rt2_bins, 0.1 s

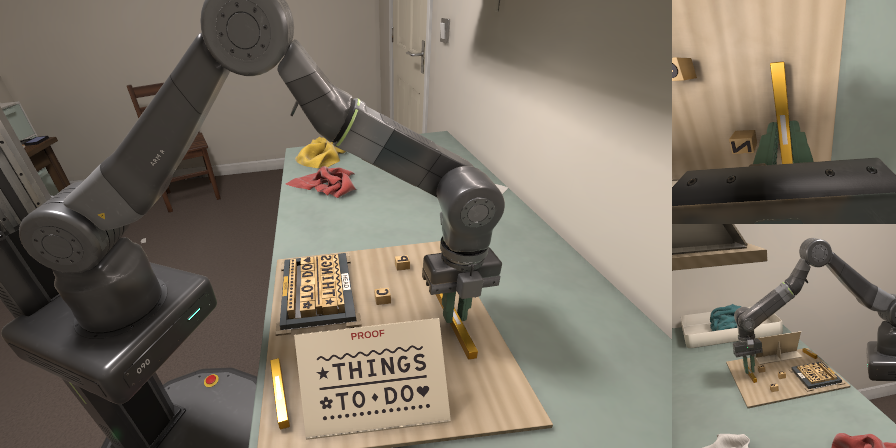R 653 192 34, -1 0 -100, 87 49 0, 15. Base. Camera 681 -294 519, -38 76 -53, 92 39 -9

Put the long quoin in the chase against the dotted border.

0 125 128 139 128 128 128 233 128 128 128
